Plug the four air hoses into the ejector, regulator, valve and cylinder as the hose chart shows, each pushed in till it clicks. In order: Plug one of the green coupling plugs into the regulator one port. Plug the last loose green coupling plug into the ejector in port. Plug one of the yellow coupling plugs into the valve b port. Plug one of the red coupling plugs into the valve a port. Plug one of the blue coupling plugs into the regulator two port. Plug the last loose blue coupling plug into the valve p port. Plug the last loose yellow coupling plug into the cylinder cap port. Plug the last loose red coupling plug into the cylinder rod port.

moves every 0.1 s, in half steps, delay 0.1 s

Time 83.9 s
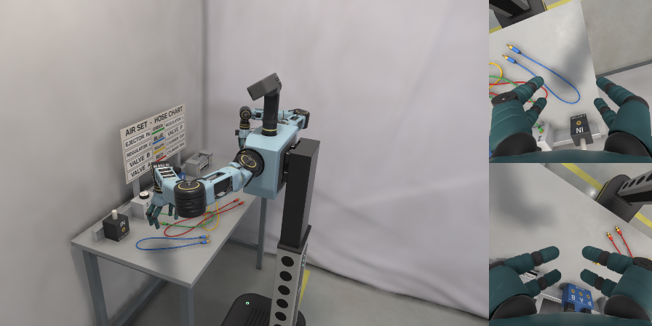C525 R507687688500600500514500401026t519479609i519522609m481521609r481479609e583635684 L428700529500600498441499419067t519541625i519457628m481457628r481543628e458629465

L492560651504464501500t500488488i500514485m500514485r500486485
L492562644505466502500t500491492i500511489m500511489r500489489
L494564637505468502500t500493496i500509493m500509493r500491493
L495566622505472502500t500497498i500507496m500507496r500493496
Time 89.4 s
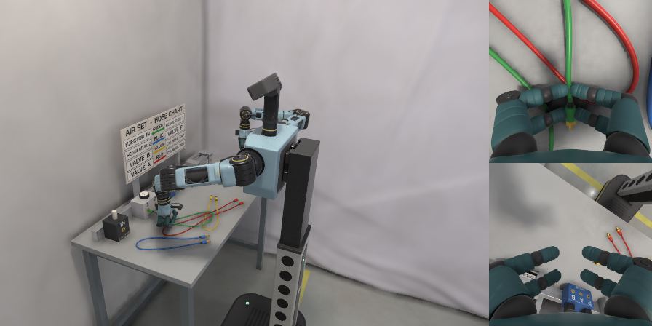C525 R507687689500600500514500401026t519479609i519522609m481521609r481479609e584636684 L419748582513599497479500402000t519506609i519491608m481489607r481512607e439653525

Lt500486487i500521480
L501504496
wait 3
L501490496501500502500
L502472495501500504500
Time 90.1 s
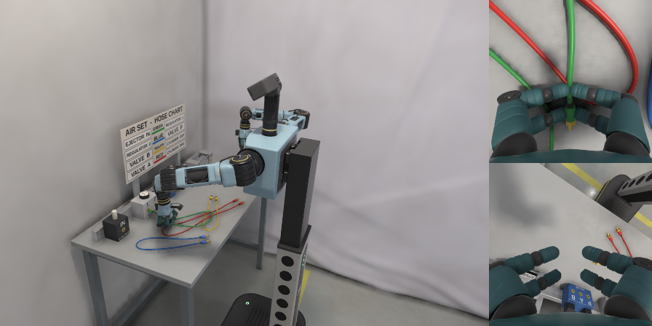C525 R507687689500600500514500401026t519479609i519522609m481521609r481479609e584636684 L419748582512599498479500402000t519506608i519491608m481489607r481511607e439653524

L502444495502500506500
L500420494502500506500
L499404484500502506500
L495394472500504506500
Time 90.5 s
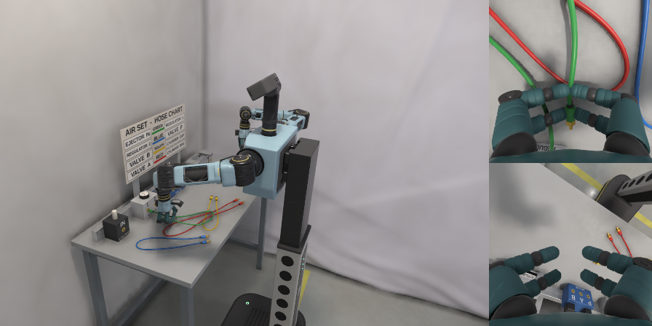C525 R507687689500600500514500401026t519479609i519522609m481521609r481479609e584636684 L418739582509600499479500402000t519506608i519492608m481489607r481511607e437645519

L491394455501504508500
L487396443503506508500
L488408441502506506500e506444430
L490422446502506506500e509454440
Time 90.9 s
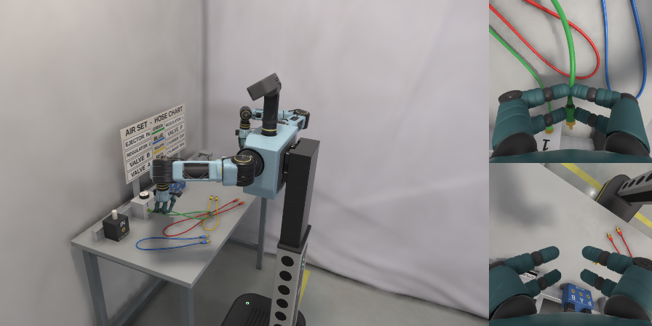C525 R507687689500600500514500401026t519479609i519522609m481521609r481479609e584636684 L417724576504600499477500403000t519506608i519492608m481489607r481511607e436637510

L492442458500504506500e510462454
L494458470500502506500
L498476482
hold
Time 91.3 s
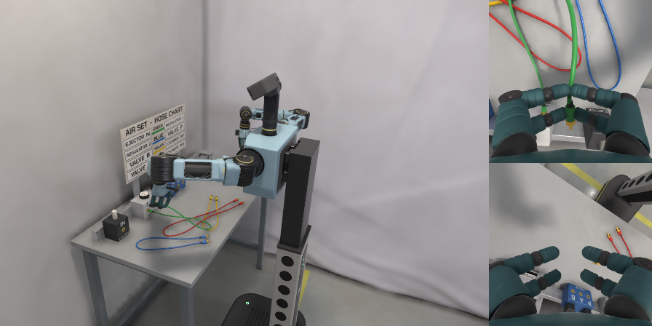C525 R507687689500600500514500401026t519479609i519522609m481521609r481479609e584635684 L415712568500600500474500403000t519506608i519492608m481489607r481511607e438629500

hold
hold
hold
hold
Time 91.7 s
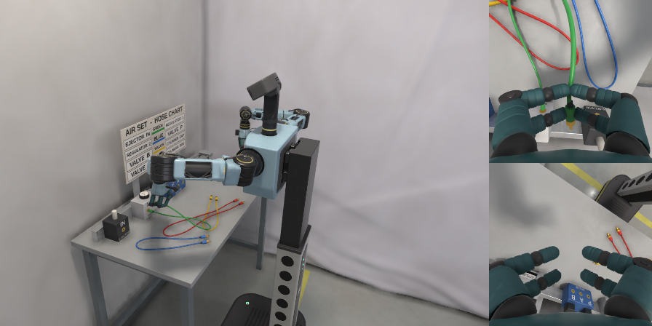C525 R507687689500600500514500401026t519479609i519522609m481521609r481479609e584635684 L415712568500600500474500403000t519506608i519492608m481489607r481511607e438629500

L499506484499504498500
L492514465499506498500
L487526437499510498500
L482536415499514498500
